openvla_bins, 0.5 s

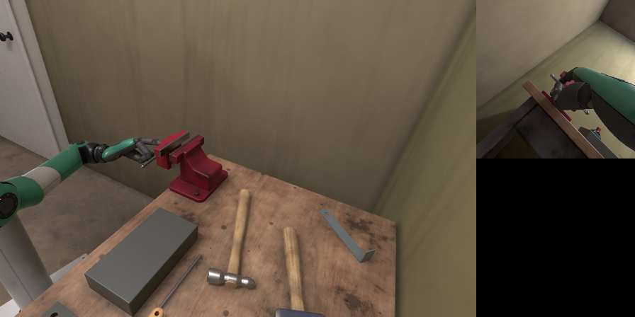R -289 25 934, 79 62 4, 60 -74 -30, 0, tips 45 96 117, 30 143 146, 7 50 80. Camera 1454, 8 -83 -55

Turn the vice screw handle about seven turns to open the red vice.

121 155 135 128 128 128 0 128 128 128 134 127 128 128 128 128
